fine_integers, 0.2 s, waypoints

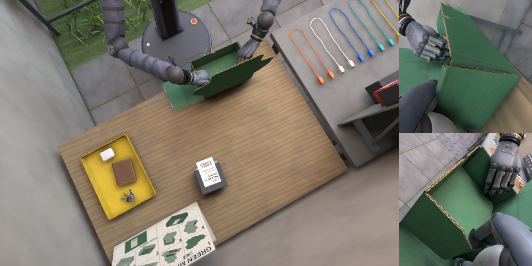R 565 -96 25, 21 3 -98, 3 100 4, 0, tips 18 41 123, 21 54 126, 4 52 124, -13 49 122, -27 49 109. L 588 138 26, 58 -10 -81, 4 99 -9, 7, tips 16 -38 123, 21 -58 125, 4 -60 125, -12 -61 121, -27 -62 109. Base. Camera 927 -303 1174, -14 7 -99, 48 88 0
56500,-9614,2531,550,29316,526,0,1752,4107,12328,2091,5423,12559,389,5174,12424,-1255,4910,12184,-2744,4873,10930,58763,13807,2567,187,25150,-1353,651,1633,-3762,12332,2055,-5830,12507,355,-5995,12455,-1229,-6128,12118,-2694,-6203,10924,0,0,0

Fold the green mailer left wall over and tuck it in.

56606,-9686,2487,495,29296,494,0,1539,5816,11623,1994,4137,11983,473,4497,12053,-1210,4696,12091,-2650,4938,10912,58667,13631,1967,996,26740,-300,47,1873,-6486,11104,1992,-4404,11981,389,-5330,12208,-1205,-5827,12017,-2692,-6145,10892,-66,0,5
